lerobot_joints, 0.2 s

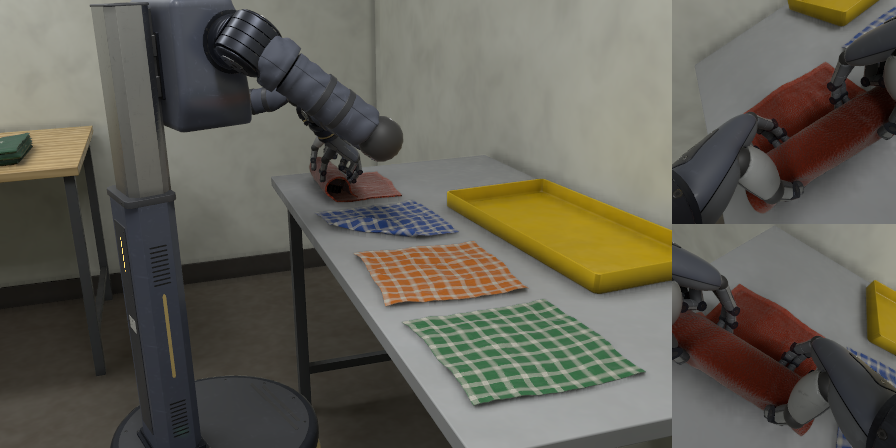R joints 49 22 -83 115 23 -91 107, 414 22 49, -12 28 -95, 95 -26 -19, 52, tips 16 8 124, 24 76 125, 7 75 125, -10 41 56, -22 42 51. L joints 28 43 -44 110 52 -70 25, 459 142 49, -27 -14 -95, -88 44 18, 52, tips 15 -8 124, 24 -76 125, 6 -75 126, -10 -41 57, -21 -41 52. Torso joints 731. Base. Camera -541 -1517 530, 50 81 -32, 85 -53 -4
{"right_j1.pos": 48.5, "right_j2.pos": 21.6, "right_j3.pos": -82.7, "right_j4.pos": 114.6, "right_j5.pos": 23.0, "right_j6.pos": -91.4, "right_j7.pos": 106.7, "right_grip.pos": 55, "right_thumb_x.pos": 15.8, "right_thumb_y.pos": 8.0, "right_thumb_z.pos": 124.3, "right_index_x.pos": 24.1, "right_index_y.pos": 76.1, "right_index_z.pos": 125.2, "right_middle_x.pos": 6.7, "right_middle_y.pos": 74.7, "right_middle_z.pos": 125.2, "right_ring_x.pos": -9.5, "right_ring_y.pos": 41.3, "right_ring_z.pos": 56.4, "right_little_x.pos": -21.7, "right_little_y.pos": 41.7, "right_little_z.pos": 50.9, "left_j1.pos": 27.8, "left_j2.pos": 42.6, "left_j3.pos": -43.6, "left_j4.pos": 110.3, "left_j5.pos": 51.7, "left_j6.pos": -69.8, "left_j7.pos": 25.2, "left_grip.pos": 54, "left_thumb_x.pos": 15.3, "left_thumb_y.pos": -8.0, "left_thumb_z.pos": 124.5, "left_index_x.pos": 24.2, "left_index_y.pos": -75.9, "left_index_z.pos": 125.5, "left_middle_x.pos": 6.4, "left_middle_y.pos": -74.5, "left_middle_z.pos": 125.6, "left_ring_x.pos": -9.7, "left_ring_y.pos": -41.2, "left_ring_z.pos": 56.7, "left_little_x.pos": -21.5, "left_little_y.pos": -40.7, "left_little_z.pos": 51.5, "t1.pos": 731.3, "forward.pos": 0.0, "left.pos": 0.0, "turn_left.pos": 0.0}

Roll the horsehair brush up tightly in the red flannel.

{"right_j1.pos": 47.8, "right_j2.pos": 22.9, "right_j3.pos": -75.3, "right_j4.pos": 110.8, "right_j5.pos": 39.3, "right_j6.pos": -87.9, "right_j7.pos": 101.4, "right_grip.pos": 39, "right_thumb_x.pos": 16.6, "right_thumb_y.pos": 32.6, "right_thumb_z.pos": 121.3, "right_index_x.pos": 23.1, "right_index_y.pos": 64.5, "right_index_z.pos": 123.4, "right_middle_x.pos": 6.1, "right_middle_y.pos": 62.7, "right_middle_z.pos": 122.1, "right_ring_x.pos": -10.5, "right_ring_y.pos": 43.3, "right_ring_z.pos": 55.4, "right_little_x.pos": -21.4, "right_little_y.pos": 41.8, "right_little_z.pos": 50.5, "left_j1.pos": 35.7, "left_j2.pos": 38.0, "left_j3.pos": -46.6, "left_j4.pos": 102.8, "left_j5.pos": 58.8, "left_j6.pos": -84.5, "left_j7.pos": 26.2, "left_grip.pos": 39, "left_thumb_x.pos": 16.3, "left_thumb_y.pos": -32.9, "left_thumb_z.pos": 121.5, "left_index_x.pos": 22.9, "left_index_y.pos": -63.2, "left_index_z.pos": 123.4, "left_middle_x.pos": 5.7, "left_middle_y.pos": -61.6, "left_middle_z.pos": 121.5, "left_ring_x.pos": -9.7, "left_ring_y.pos": -43.2, "left_ring_z.pos": 55.7, "left_little_x.pos": -21.4, "left_little_y.pos": -41.3, "left_little_z.pos": 51.2, "t1.pos": 731.3, "forward.pos": 0.0, "left.pos": 0.0, "turn_left.pos": 0.0}
